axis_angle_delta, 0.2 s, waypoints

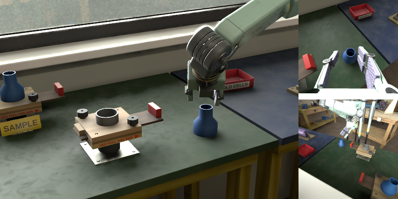R 528 267 120, 69 -13 -71, -18 -98 1, 55. Camera -446 494 542, 91 -8 -40, -10 -100 -2

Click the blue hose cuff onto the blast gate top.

position: 0.7 -1.1 -1.0; rotation: -0.12 -0.75 0.65 3.7; gripper: 5.4
